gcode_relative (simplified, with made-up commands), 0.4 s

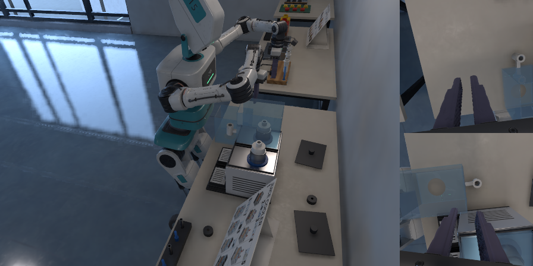R 342 56 1021, 1 2 -100, 97 -25 0, 32. L 420 300 1041, 0 -1 -100, 0 -100 1, 16. Base. Camera 537 -1153 1809, -29 72 -63, 94 32 -6

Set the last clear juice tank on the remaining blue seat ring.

T1 G91 G1 X-0.7 Y29.5 Z-69.7 A-1.3 B0.6 C12.8 S31.7
